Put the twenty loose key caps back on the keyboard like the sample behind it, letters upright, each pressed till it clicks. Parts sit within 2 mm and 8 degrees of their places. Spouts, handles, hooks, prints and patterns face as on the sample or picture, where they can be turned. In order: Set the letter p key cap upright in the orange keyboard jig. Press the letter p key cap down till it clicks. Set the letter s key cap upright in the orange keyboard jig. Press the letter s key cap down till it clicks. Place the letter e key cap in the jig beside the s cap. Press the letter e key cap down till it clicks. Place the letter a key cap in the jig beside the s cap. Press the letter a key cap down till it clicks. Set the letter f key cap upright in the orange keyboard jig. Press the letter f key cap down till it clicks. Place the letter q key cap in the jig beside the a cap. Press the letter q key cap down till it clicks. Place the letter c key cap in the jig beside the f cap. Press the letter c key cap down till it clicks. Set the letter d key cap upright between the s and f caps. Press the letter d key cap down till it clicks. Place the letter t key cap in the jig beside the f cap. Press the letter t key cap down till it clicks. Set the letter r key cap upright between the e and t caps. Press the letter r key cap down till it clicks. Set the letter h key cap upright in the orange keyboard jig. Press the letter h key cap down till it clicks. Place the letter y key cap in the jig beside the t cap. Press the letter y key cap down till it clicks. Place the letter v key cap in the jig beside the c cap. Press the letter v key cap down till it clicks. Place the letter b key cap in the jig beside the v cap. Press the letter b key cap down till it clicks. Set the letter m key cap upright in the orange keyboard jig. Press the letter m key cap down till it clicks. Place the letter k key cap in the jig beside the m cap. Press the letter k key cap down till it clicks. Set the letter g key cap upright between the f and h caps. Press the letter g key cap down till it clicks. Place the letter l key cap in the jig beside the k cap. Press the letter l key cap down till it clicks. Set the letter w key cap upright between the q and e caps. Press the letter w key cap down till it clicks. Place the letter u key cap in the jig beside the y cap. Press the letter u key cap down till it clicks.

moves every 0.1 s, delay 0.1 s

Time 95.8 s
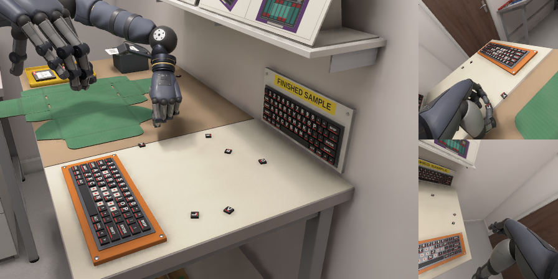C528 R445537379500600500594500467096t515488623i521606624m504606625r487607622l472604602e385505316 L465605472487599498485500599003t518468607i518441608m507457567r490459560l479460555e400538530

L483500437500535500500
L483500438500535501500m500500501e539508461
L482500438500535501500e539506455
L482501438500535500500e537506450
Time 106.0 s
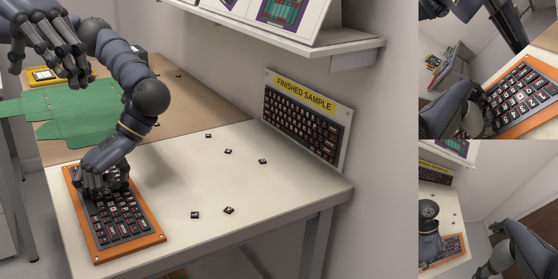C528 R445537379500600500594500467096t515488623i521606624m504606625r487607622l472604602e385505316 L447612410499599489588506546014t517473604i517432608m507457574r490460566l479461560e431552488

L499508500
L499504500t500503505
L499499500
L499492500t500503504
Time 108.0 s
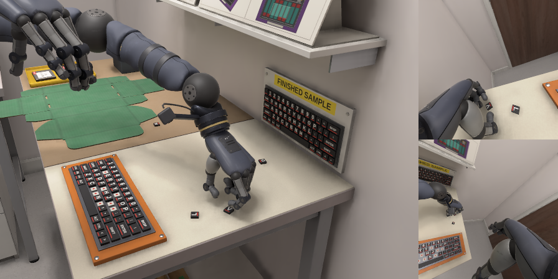C528 R445537379500600500594500467096t515488623i521606624m504606625r487607622l472604602e385505316 L506611401490599491430500571015t517475607i517432608m507457574r490460566l479461560e436545473

hold
hold
hold
L499505499501500499500t500496500i500504500
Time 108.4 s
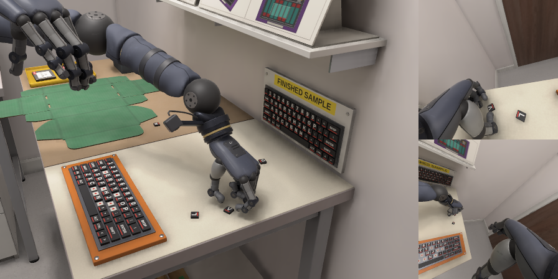C528 R445537379500600500594500467096t515488623i521606624m504606625r487607622l472604602e385505316 L510613401491599489423500563015t517475607i517432608m507457574r490460566l479461560e436546471

L499510499t501495500i501505500
L499510499501501500500i501505500
L500505499t500497500i500505500
Li500505500
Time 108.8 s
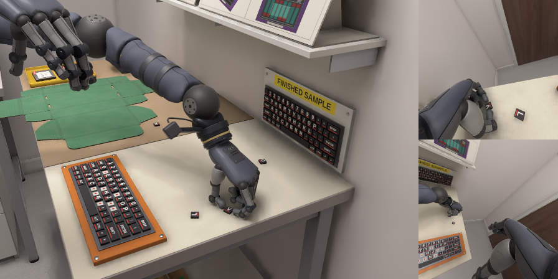C528 R445537379500600500594500467096t515488623i521606624m504606625r487607622l472604602e385505316 L510617401491599490423500564009t518470607i518437608m507457574r490460566l479461560e436547470

Lt500498500i501505500
Lt500498500i501505500
Lt500497500i501505500
L500497500t500499499i500501499l500500499
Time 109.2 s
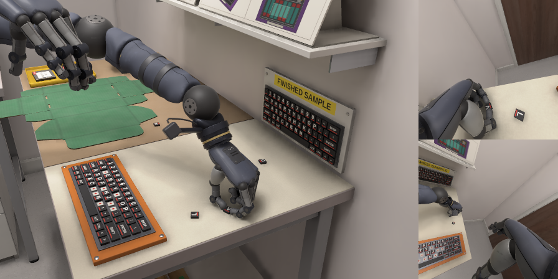C528 R445537379500600500594500467096t515488623i521606624m504606625r487607622l472604602e385505316 L509617401491599490423500564004t518469607i519442608m507457574r490460566l479461560e436547469

L498491501t500497498i500503498m500500497r500500497l500500497
L491481502500501500500l501500497
L481474504500503500500t501496498i501505498m500500497r500500497e499479525
L465476507500506500500m500500497r500500497l501499498e495476536
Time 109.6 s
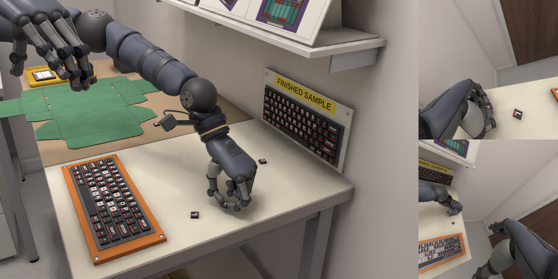C528 R445537379500600500594500467096t515488623i521606624m504606625r487607622l472604602e385505316 L508613401491599490423500564004t518468607i518441608m507456572r490460564l479461558e436545472

L452483510500508500500m500500497l500500498e491478542
L445491511500510500500m500500497r500500497l500500498e488485542
L443497511500510501500m500500497r500500497l500500498e486491539
L442500511500510501500e486494534
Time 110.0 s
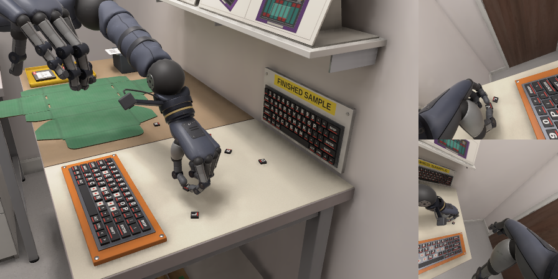C528 R445537379500600500594500467096t515488623i521606624m504606625r487607622l472604602e385505316 L487605405491599491432500573003t518468607i519441608m507456568r490460560l479460555e433536489

L442500511500510501500t499497498m500499497r500499498l500499498e485494532
L442501511500510501500
L442503511500510501500
L444507511500510501500r500499499l500499499
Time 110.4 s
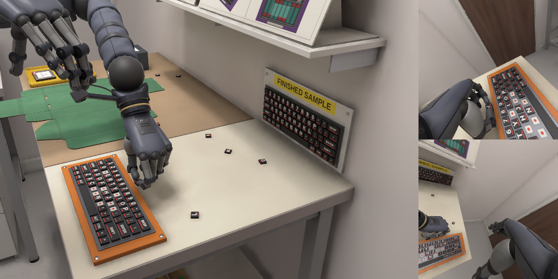C528 R445537379500600500594500467096t515488623i521606624m504606625r487607622l472604602e385505316 L462605410490599493443500582004t518467607i519441609m507455565r490459558l478459553e426533503

L448510510500510501500
L459510508500507501500e490504513
L472509505500505501500e494501508
L487505502
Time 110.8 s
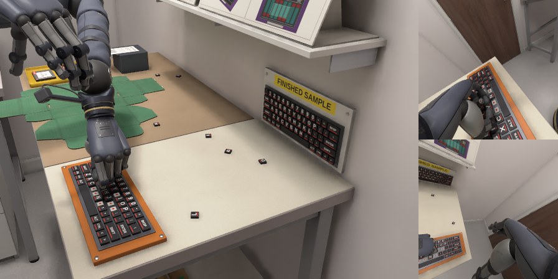C528 R445537379500600500594500467096t515488623i521606624m504606625r487607622l472604602e385505316 L443609414488599494453500588004t518467607i519441609m507455564r490459557l478459552e420535511

L496502501
hold
hold
L500502499t500498499i500504498r500499500
L499505499499499500500t500499499i500501499
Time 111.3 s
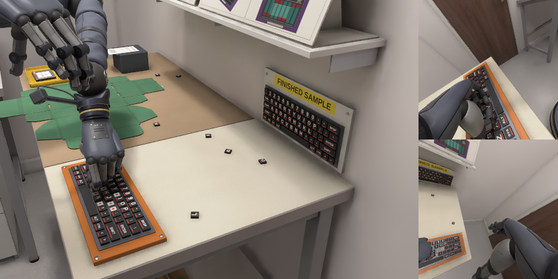C528 R445537379500600500594500467096t515488623i521606624m504606625r487607622l472604602e385505316 L441610414488599494454500589004t518467607i519441609m507455564r490459557l478459552e419535512

L500506499t500501500i500499500r500501500
L500504500t500502500i500498500r500501500
Lt500504501i500496500
Lt500505501i500495500
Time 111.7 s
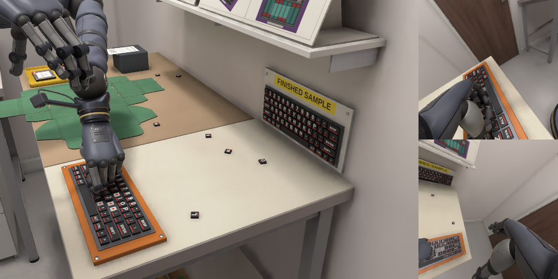C528 R445537379500600500594500467096t515488623i521606624m504606625r487607622l472604602e385505316 L440612414488599493454500589005t518468606i518441608m507455564r490459557l478459552e420536512

L500498500t499508500i499492499m500501504r500500502l500500502
L500495499501500498500t499509501m500501507r499499504l501502505
L502494494502500491500t499505500m500501507r500501506
L504496489503500484500t500499500m499500506r500501503l500501502
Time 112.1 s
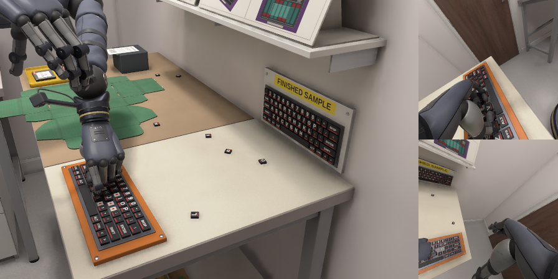C528 R445537379500600500594500467096t515488623i521606624m504606625r487607622l472604602e385505316 L441611414489599494454500589015t517475607i518433608m507456568r490459559l478459554e420536512

L505498488503500483500r500500502l500500502
L504501490502500488500r500500502l500500502
L502505495501500494500m500500501l501501503
L500508499r500500502l500500502
